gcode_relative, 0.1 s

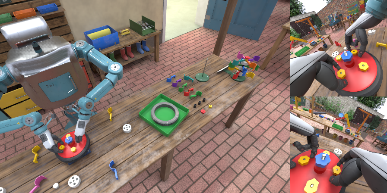R 518 -134 103, 7 29 -95, 97 -26 -1, 23, tips 16 20 124, 15 73 125, 6 43 73. L 521 -26 105, -16 -26 -95, -85 53 0, 22, tips 15 -21 124, 15 -73 125, 6 -44 74. Base. Camera 1160 55 946, -59 37 -72, 57 82 -4

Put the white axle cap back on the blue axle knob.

T1 G91 G1 X0.6 Y-0.6 Z9.1 A0.0 B0.0 C0.0 S23.9
T1 M100 (thumb) -0.8 -1.2 0.0
T1 M100 (index) -0.1 2.0 -0.2
T2 G91 G1 X-0.4 Y1.3 Z7.3 A0.0 B0.0 C0.0 S22.3
